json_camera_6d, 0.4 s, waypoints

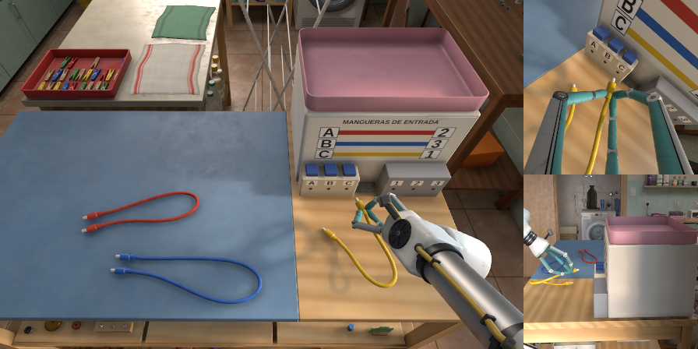R 255 91 782, -15 -12 98, 98 -16 13, 6, tips 0 -14 197, 7 6 197, 0 5 195. Camera 771, 0 -61 -79
{"arm": {"position": [0.255, 0.091, 0.782], "rotation": [-0.140, -0.980, -0.142, 0.979, -0.158, 0.125], "gripper": 0.006, "thumb": [0.000, -0.014, 0.197], "index": [0.007, 0.006, 0.197], "middle": [0.000, 0.005, 0.195]}}

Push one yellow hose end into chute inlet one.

{"arm": {"position": [0.352, 0.116, 0.808], "rotation": [0.032, -0.991, -0.132, 0.999, 0.037, -0.035], "gripper": 0.024, "thumb": [0.000, 0.009, 0.188], "index": [-0.019, -0.011, 0.183], "middle": [0.020, -0.012, 0.183]}}
